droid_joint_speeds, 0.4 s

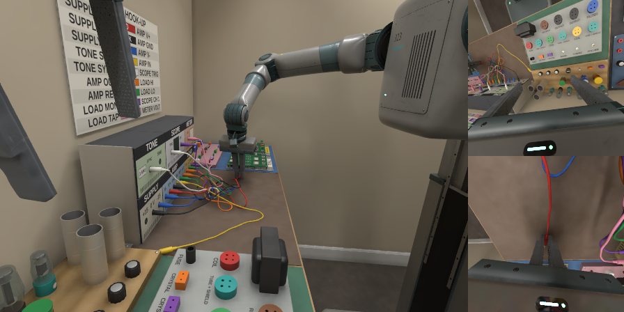R joints 85 44 -119 111 -108 80 -4, 501 -320 19, -7 -30 -95, 97 -23 0, 10. L joints 122 58 -125 91 -57 73 -162, 617 384 314, 3 -33 -94, 9 94 -33, 128. Torso joints 761. Base. Camera 463 610 367, 6 -96 -28, -100 -8 3

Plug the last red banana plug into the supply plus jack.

[0.19, -0.34, 0.07, 0.14, 0.10, 0.16, -0.20, 1.00, 0.00, 0.00, 0.00, 0.00, 0.00, 0.00, 0.00, 0.00, -0.001, 0.000, 0.000, 0.000]
